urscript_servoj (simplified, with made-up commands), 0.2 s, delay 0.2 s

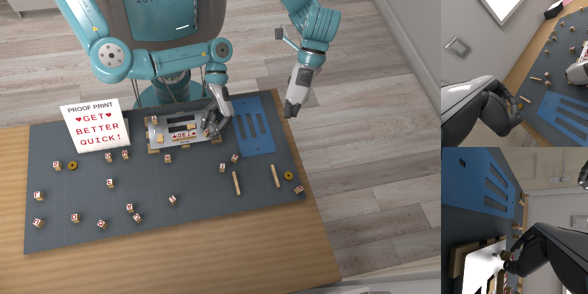R joints 69 -13 -104 85 14 -104 56, 433 72 58, 34 -59 -73, 86 50 0, 10, tips 15 29 124, 16 65 125, 6 43 72. L joints 33 37 -7 121 50 -96 5, 482 270 185, 0 0 -100, -91 42 0, 0, tips 17 -42 106, 19 -54 107, 7 -44 68. Torso joints 293. Base. Camera 868 -30 876, -41 14 -90, 22 97 5
right: servoj([1.2113, -0.2215, -1.8191, 1.4772, 0.2399, -1.8183, 0.9694])
right: rq_move(227)
right: set_thumb([0.015, 0.029, 0.124])
right: set_index([0.016, 0.065, 0.125])
right: set_middle([0.006, 0.043, 0.072])
left: servoj([0.5725, 0.6535, -0.1151, 2.1050, 0.8641, -1.6673, 0.0841])
left: rq_move(255)
left: set_thumb([0.017, -0.042, 0.106])
left: set_index([0.019, -0.054, 0.107])
left: set_middle([0.007, -0.044, 0.068])
set_torso([0.293])
set_base([0.000, 0.000, 0.0000])

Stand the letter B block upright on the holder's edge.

right: servoj([1.2052, -0.2136, -1.7827, 1.5016, 0.2209, -1.8441, 0.9364])
right: rq_move(226)
right: set_index([0.015, 0.065, 0.125])
right: set_middle([0.006, 0.043, 0.073])
left: set_thumb([0.018, -0.043, 0.106])
left: set_index([0.019, -0.052, 0.106])
left: set_middle([0.006, -0.044, 0.067])
